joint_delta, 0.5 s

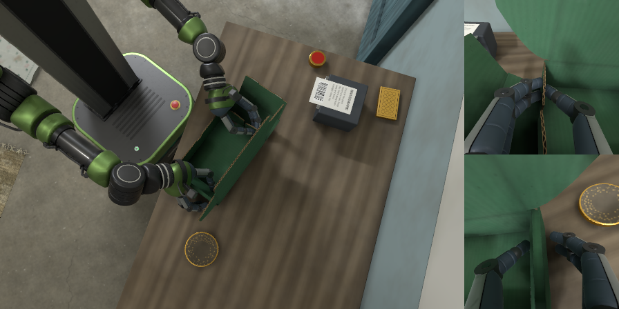R joints -3 2 90 51 -62 65, 603 -106 32, 61 10 -78, 5 -100 -9, 33, tips 0 -26 144, 12 21 145, -12 28 146. L joints -7 -10 92 68 -37 31, 585 116 50, 90 0 -43, 1 -100 1, 0, tips 0 9 144, 12 -5 146, -12 -5 146. Torso joints 664. Base. Camera 710 -117 929, -14 15 -98, 78 63 -1

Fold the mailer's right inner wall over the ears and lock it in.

R531502484575483467480t500512497i500491499m500491499 L491501477546527441500t500481490i500515493m500515493 B500500500
